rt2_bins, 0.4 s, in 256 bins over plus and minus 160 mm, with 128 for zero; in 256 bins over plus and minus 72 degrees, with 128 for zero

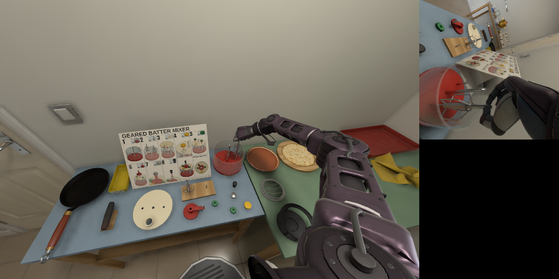R 565 -359 189, 51 -1 -86, 14 99 7, 0, tips 15 29 90, 16 45 92, 6 37 56, -8 35 50, -18 34 45. Base. Head -21 44. Camera 128 -33 703, 67 -25 -70, -36 -93 0

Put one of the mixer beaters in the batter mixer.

0 127 128 120 128 128 128 255 128 128 128 128 128 128 128 128 128 128 128 128 128 128 128 128 128 128 128 128
